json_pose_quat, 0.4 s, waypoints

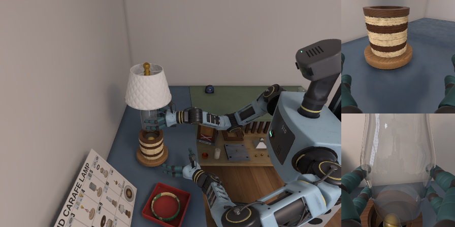R 661 -125 983, 99 1 -15, 1 -100 0, 77, tips 19 -46 131, 19 47 131, -19 47 131, -19 -47 131. L 514 -13 836, 71 -68 -16, -69 -72 0, 112, tips 18 80 122, 19 -80 123, -19 -79 123, -19 80 123. Base. Camera 447 636 1559, 12 -81 -57, -99 -14 -1
{"right": {"position": [0.661, -0.125, 0.983], "rotation": [0.002, -0.757, -0.004, -0.653], "gripper": 0.077, "thumb": [0.019, -0.046, 0.131], "index": [0.019, 0.047, 0.131], "middle": [-0.019, 0.047, 0.131], "ring": [-0.019, -0.047, 0.131]}, "left": {"position": [0.514, -0.013, 0.836], "rotation": [0.243, 0.706, -0.283, 0.602], "gripper": 0.112, "thumb": [0.018, 0.080, 0.122], "index": [0.019, -0.080, 0.123], "middle": [-0.019, -0.079, 0.123], "ring": [-0.019, 0.080, 0.123]}, "base": [0.000, 0.000, 0.000]}

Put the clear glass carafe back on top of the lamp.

{"right": {"position": [0.659, -0.108, 0.983], "rotation": [0.009, -0.755, -0.011, -0.655], "gripper": 0.063, "thumb": [0.019, -0.019, 0.128], "index": [0.019, 0.003, 0.122], "middle": [-0.019, 0.001, 0.121], "ring": [-0.019, -0.004, 0.123]}, "left": {"position": [0.513, -0.014, 0.837], "rotation": [0.244, 0.706, -0.283, 0.602], "thumb": [0.019, 0.080, 0.122]}}
